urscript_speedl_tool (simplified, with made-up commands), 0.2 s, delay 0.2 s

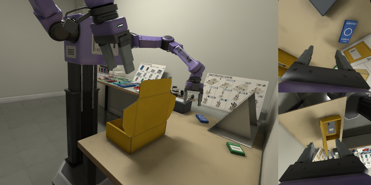R -52 35 423, 29 91 30, -72 0 70, 70. L 338 244 814, -3 97 -22, 99 0 -15, 73. Base. Camera 1106, 2 25 97, 100 -9 0

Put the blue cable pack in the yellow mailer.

right: speedl(in_tool([0.000, 0.000, 0.000, 0.00, 0.00, 0.00]), a=5)
right: rq_move(65)
left: speedl(in_tool([0.073, 0.121, 0.108, -0.01, 0.00, -0.04]), a=5)
left: rq_move(56)
set_base([0.000, 0.000, 0.00])
